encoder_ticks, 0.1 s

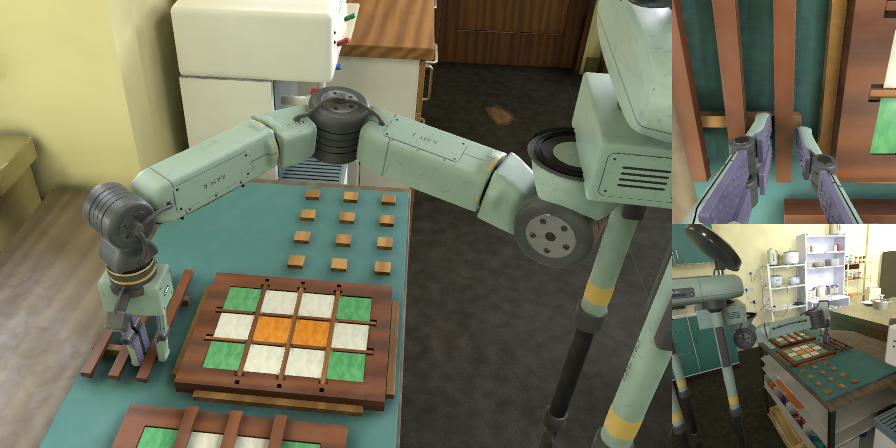R joints 22 99 -94 78 -80 88 -38, 798 179 806, 0 0 -100, -100 -7 0, 23. Torso joints 583. Base. Camera 401 808 1557, 15 -79 -60, -98 -19 0
2298,3177,983,2941,1135,3055,1615,23,583,0,0,2048

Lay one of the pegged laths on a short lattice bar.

2295,3178,981,2940,1134,3057,1616,0,583,0,0,2048
